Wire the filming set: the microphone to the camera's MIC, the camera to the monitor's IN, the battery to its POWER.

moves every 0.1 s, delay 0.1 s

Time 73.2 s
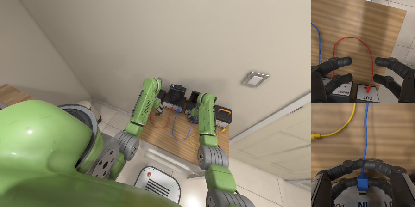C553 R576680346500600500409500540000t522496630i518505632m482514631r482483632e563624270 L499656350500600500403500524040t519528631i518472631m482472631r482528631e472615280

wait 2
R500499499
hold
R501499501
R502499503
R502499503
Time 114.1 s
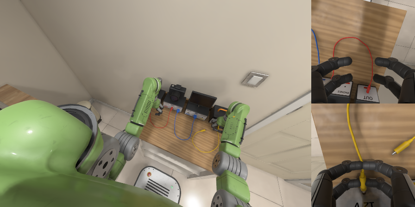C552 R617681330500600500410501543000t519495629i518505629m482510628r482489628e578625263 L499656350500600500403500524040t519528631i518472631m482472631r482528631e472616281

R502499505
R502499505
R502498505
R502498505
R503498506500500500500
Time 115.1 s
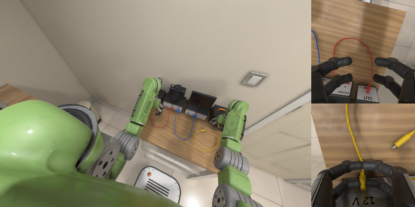C552 R619681335500600499410500544000t519495629i518505629m482510628r482489628e581623269 L499656351500600500403500524040t519528631i518472631m482472631r482528631e473616282

R503499507
hold
hold
hold
hold
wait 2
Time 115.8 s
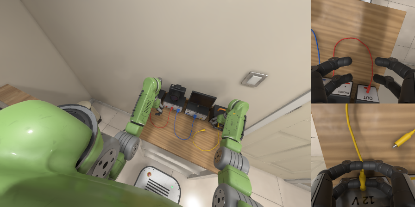C552 R619681335500600500410500544000t519495629i518505629m482509628r482489628e581623269 L499655351500600500403500524040t519528631i518472631m482472631r482528631e473616282

hold
hold
R501498505
R499498503
R498499501
R497499500
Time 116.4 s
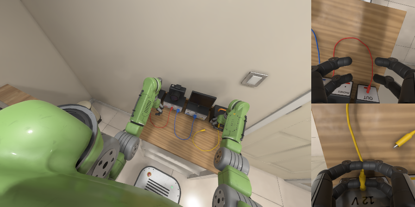C552 R619681334500600500410500544000t519495629i518505629m482509628r482488628e581623268 L499656350500600500403500524040t519528631i518472631m482472631r482528631e472616282

hold
hold
hold
R499499500t499523479i500466465m500467470r500535469
Rt499516486i500474477m500474480r500528479
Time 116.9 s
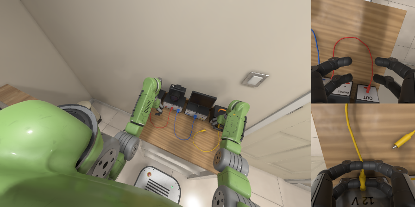C552 R618681333500600500410500544000t519495629i518505629m482509628r482489628e580624266 L499656350500600500403500524040t519528631i518472631m482472631r482528631e472616281

Rt499501496i500494494m500492495r500510495
Rt500489501i500511501m500507502r500495502
Rt500488501i500514501m500509502r500493502
Rt500488502i500515502m500510503r500493502
Rt500495501i500508502m500506502r500494502
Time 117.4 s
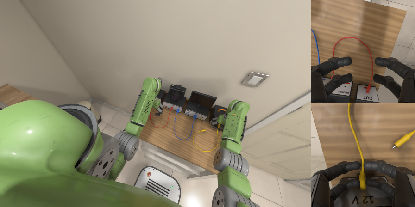C552 R618681333500600499410500544014t518484630i518514630m482515630r482484630e580624266 L499656350500600500403500524040t519528631i518472631m482472631r482528631e472616281

Ri500502500m500502500r500498500
Rt500502500i500499500r500501500
Rm500499500
Rt500501500
R500499499
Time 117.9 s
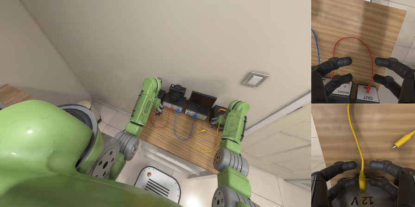C552 R618681333500600499410500544020t518482631i518518631m482518631r482482631e580624266 L499656350500600500403500524040t519528631i518472631m482472631r482528631e472616281

hold
R500499499
R500497498
R498491494
R496485490
R495482487
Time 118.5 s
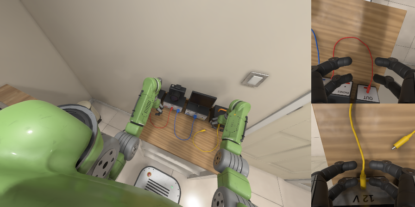C553 R618678331500600500410500544020t518482631i518518631m482518631r482482631e580624265 L499656350500600500403500524040t519528631i518472631m482472631r482528631e472615280

R493483486t500498500i500502500m500502500r500498500
R491486487500503500500
R489489489500506500500
R488493493499509500500
R487496497499511500500
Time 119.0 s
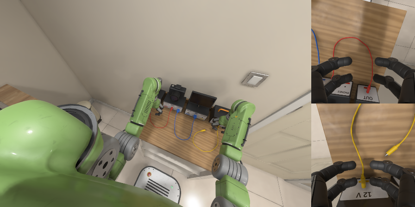C552 R613671325501600500414501550024t518480631i518520631m482520631r482480631e576625259 L499656350500600500403500524040t519528631i518472631m482472631r482528631e472616281

R486498499500512500500
R486499499500512500500
R485501500500513501500
R484501501500515500500
R478503502500519500500
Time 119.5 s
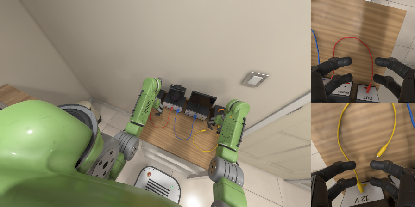C552 R605671325501600500428501570024t518480631i518520631m482520631r482480631e572627258 L499656350500600500403500524040t519528631i518472631m482472631r482528631e472616281

R472504503501524500500
R469504503501528500500
R470504503500528500500
R475504502500524500500
R482503501501517500500
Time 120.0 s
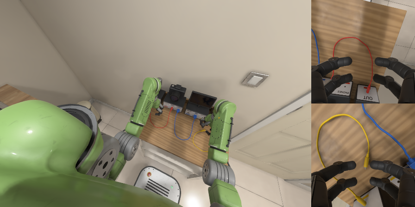C552 R592673327501600500463501593024t518480631i518520631m482520631r482480631e568630257 L499656350500600500403500524040t519528631i518472631m482472631r482528631e472616281

R490501500501509501500
R497500500500503501500
hold
R500499499500500500500
hold
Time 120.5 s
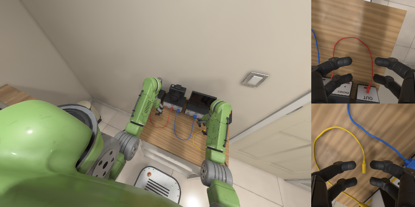C552 R588674327500600500475500597024t518480631i518520631m482520631r482480631e566632256 L499656350500600500403500524040t519528631i518472631m482472631r482528631e472615281

hold
R499512499
R498525499
R498529499
R499525500
R499518500
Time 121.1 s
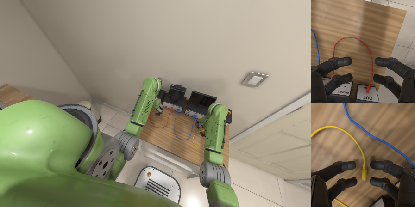C552 R588682327500600500475500597024t518480631i518520631m482520631r482480631e565635255 L499656350500600500403500524040t519528631i518472631m482472631r482528631e472616281

R499513499
R500509498
R500506499
R500504499
hold
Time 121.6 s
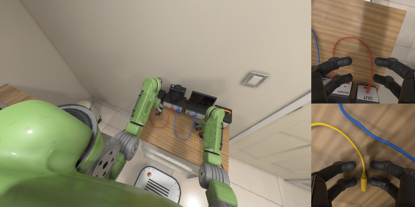C552 R588689328501600500475500597024t518480630i518520630m482520630r482480630e565637255 L499656350500600500403500524040t519528631i518472631m482472631r482528631e472616281

Rt500505500i500495500m500495500r500505500
hold
hold
Rt500503501i500496501m500496501r500504501
R500503497i500496501m500496501r500504501
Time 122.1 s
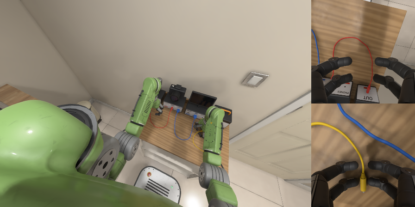C552 R588689328501600500475500597015t518485630i518516630m482516630r482484630e565637255 L499656350500600500403500524040t519528631i518472631m482472631r482528631e472616281

Rt500502501i500496501m500496501r500504501
Rt500503500i500496500m500495500r500505500
Rt500503500i500495500m500501500r500499500
Rt500504500i500495500m500501500r500499500
Rt500503500i500496500
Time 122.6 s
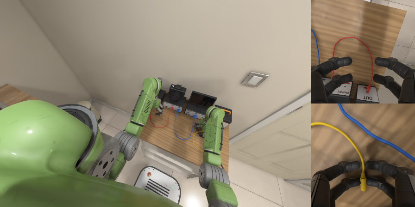C552 R588689328501600501475500597004t518489630i518510630m482513630r482487630e565637255 L499656350500600500403500524040t519528631i518472631m482472631r482528631e472616281

Rt500503501i500496501
Rt500503501i500496501
Rt500503501i500496501
Rt500504500i500495500
Rt500500499i500499499m500499499r500501499
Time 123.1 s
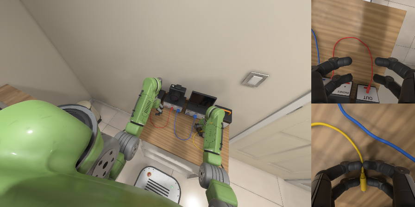C552 R588689328500600501475499597000t518492631i518507631m482514631r482486631e565637255 L499656350500600500403500524040t519528631i518472631m482472631r482528631e472616281

Rt500510492i500483488m500483490r500517490
Rt500520483i500471473m500470476r500530476
Rt500526477i500464462m500465466r500535466
Ri500465463m500466467
Rm500466469r500534469
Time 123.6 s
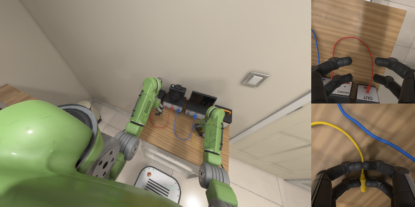C552 R588689328500600500475500597000t518494629i518506629m482510628r482489628e565637255 L499656350500600500403500524040t519528631i518472631m482472631r482528631e472616281

Ri500464464
hold
hold
Ri500464463r500535468
Rt500524478
hold
R500503498
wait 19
R500492498500497499500
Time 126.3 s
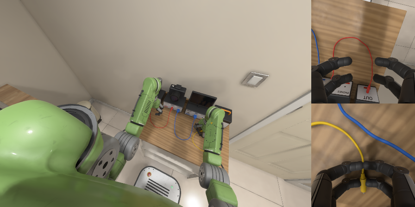C552 R588689328500600501475499597000t518494629i518506629m482510628r482489628e565637255 L499656350500600500403500524040t519528631i518472631m482472631r482528631e472616281

R499482498500492499500
R499480501500486500500i500463462m500465468
R499487502499481500500
R499493503499479500500t500525476
R498496504500478500500i500463461
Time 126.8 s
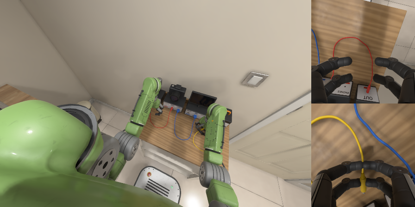C552 R587682329501600500454500589000t518494630i518506630m482510628r482489628e565635256 L499656350500600500403500524040t519528631i518472631m482472631r482528631e472615281

R499497504500477500500
R499498504500477500500r500536468
R499498504500478500500i500463460
R499497504500479500500e500492504 Le500501501
R500497505500481500500r500536467
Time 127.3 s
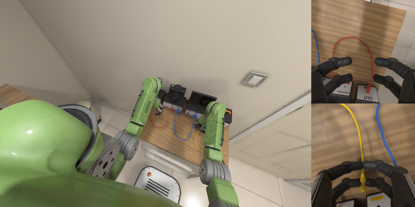C553 R587682331501600500422500563000t518494630i518506631m482510628r482490629e565633258 L499656350500600500403500524040t519528631i518472631m482472631r482528631e472616281

R501499507500484500500
R501501509500487500500
R502500510501489500500
hold
R501499501500498500500
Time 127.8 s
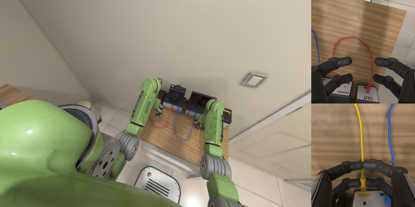C553 R587682336500600500409500541000t518494630i518506631m482510628r482490629e566630262 L499657350500600500403500524040t519528631i518472631m482472631r482528631e472617281

hold
hold
hold
hold
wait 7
R500499500e501506503
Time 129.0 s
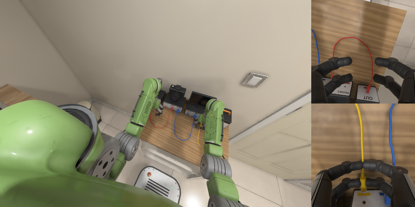C552 R588682336500600500408500540000t518494630i518506631m482510628r482490629e566630262 L499657350500600500403500524040t519528631i518472631m482472631r482528631e472617281

R502498505501501500500e502504507
R504497510501503500500e503498511
R505497511e504492512
R504499509
R502499505
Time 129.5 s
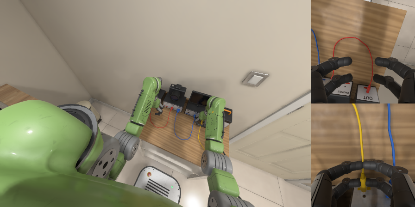C553 R589680340500600500409500542000t518494630i518506631m482510628r482490629e568628265 L499655350500600500403500524040t519528631i518472631m482472631r482528631e472615281

Rm500465467
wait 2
R500499499
R500499500
R501499502
R502500503
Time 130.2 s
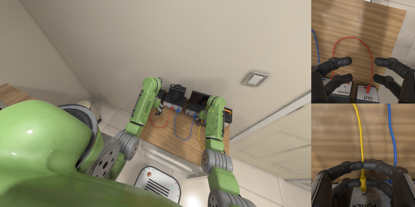C552 R590680341500600501409500542000t518494630i518506631m482510628r482490629e568627267 L499655350500600500403500524040t519528631i518472631m482472631r482528631e472615281

R503500503
R503499504
R503498506
R503498507
R504498507
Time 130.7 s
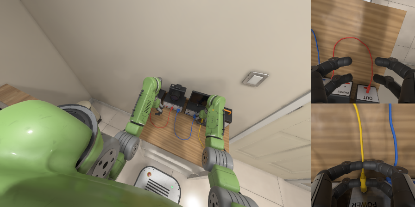C552 R591680344500600501409500542000t518494630i518506631m482510628r482490629e569626270 L499655350500600500403500524040t519528631i518472631m482472631r482528631e473616282

R504498508
R505498510t500526475
R504499508
hold
hold
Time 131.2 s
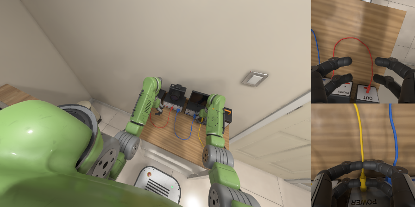C552 R591680346500600501410500543000t518494630i518506631m482510628r482489628e570625272 L499655351500600500403500524040t519528631i518472631m482472631r482528631e473616282

hold
R503498504m500465467
R502498502
R501499500
R500499498
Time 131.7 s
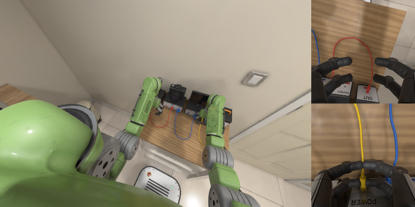C552 R591680345500600501410500543000t518494630i518506631m482510628r482489629e570626271 L499655350500600500403500524040t519528631i518472631m482472631r482528631e473616282

R499499497
hold
hold
hold
hold
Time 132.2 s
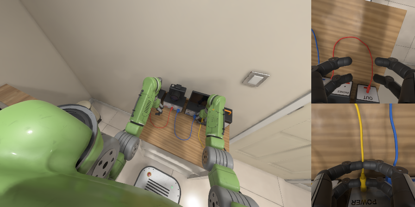C553 R591680343500600501409500542000t518494630i518506631m482510629r482490629e569626269 L499655350500600500403500524040t519528631i518472631m482472631r482528631e472615281

Rt500523478i500465464m500467471r500533471
Rt500511489i500480482m500480486r500520486
Rt500494498i500503497m500500499r500501499
Rt500488501i500512500m500508502r500493502
R500500498t500488501i500514500m500509501r500492501
Ri500512502m500509502r500492502
Rt500498500i500505500r500496500
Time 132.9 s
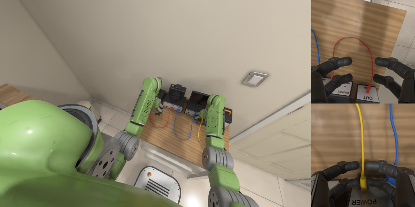C552 R591680343500600501409500542018t518482631i518516630m482515630r482483630e569626269 L499655350500600500403500524040t519528631i518472631m482472631r482528631e472616281

Ri500500501m500507501r500499500
Ri500499500m500506501r500501500
hold
Rm500505502
hold
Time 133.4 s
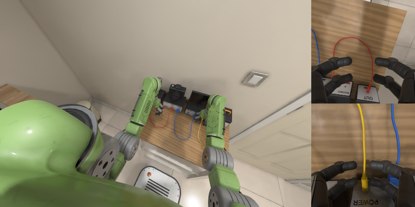C552 R591680343500600501410500543021t518482630i518518631m482518630r482481631e569626269 L499655350500600500403500524040t519528631i518472631m482472631r482528631e472616281

hold
Rm500505502
R497495498
R496489495m500504502
R494484491
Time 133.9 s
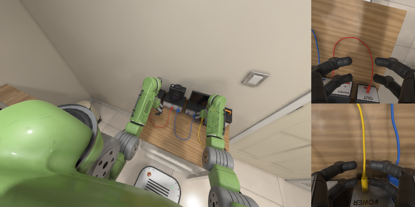C552 R591679343500600501410500543020t518482630i518518630m482520631r482482631e568626268 L499655350500600500403500524040t519528631i518472631m482472631r482528631e472616281

R494483488m500499500
R494484486t500494500i500506500m500503499r500494500
R495486485t500490500i500510500m500506499r500490500
R495487484r500491500
R496488483
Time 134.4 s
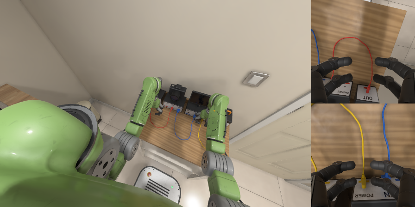C552 R588671337501600501409500542030t518477630i518523631m482524631r482477631e567626264 L499655350500600500403500524040t519528631i518472631m482472631r482528631e472615281

R495487480499499500500
R494485476
R493482470499499500500
R492478465
R492479465499499500500
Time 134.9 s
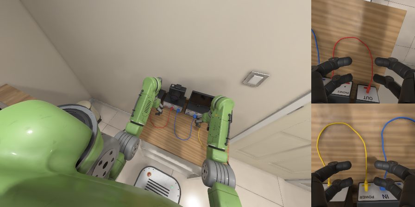C553 R585663324501600501409500541040t518472630i518528631m482528631r482472631e564625251 L499655350500600500403500524040t519528631i518472631m482472631r482528631e472615281

R494483471
R496489482499499500500
R498495492
hold
Re500482497
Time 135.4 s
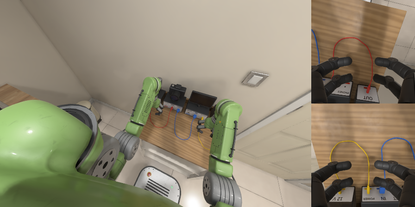C552 R583656314501600501408501540040t518472630i518528631m482528631r482472631e562622245 L499655350500600500403500524040t519528631i518472631m482472631r482528631e472616281

Re500482497
hold
hold
hold
hold
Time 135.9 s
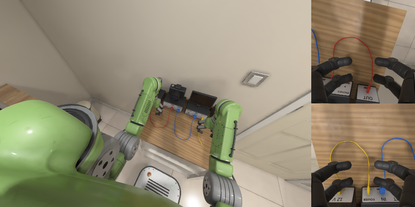C552 R583656314501600500408501540040t518472630i518528631m482528631r482472631e562622245 L499655350500600500403500524040t519528631i518472631m482472631r482528631e472616281

hold
hold
hold
R500499499
hold
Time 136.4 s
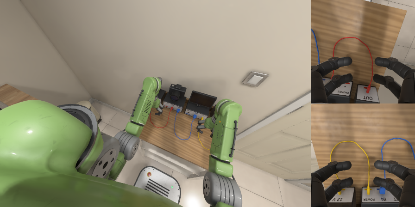C552 R583657314501600500408501540040t518472630i518528631m482528631r482472631e562622245 L499655350500600500403500524040t519528631i518472631m482472631r482528631e472616281

hold
hold
hold
hold
hold
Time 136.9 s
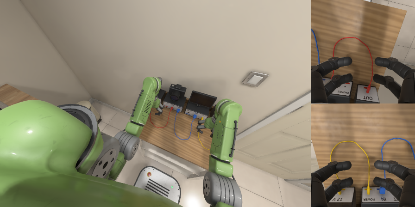C552 R583656314501600500408501540040t518472630i518528631m482528631r482472631e562622245 L499655350500600500403500524040t519528631i518472631m482472631r482528631e472616281

done
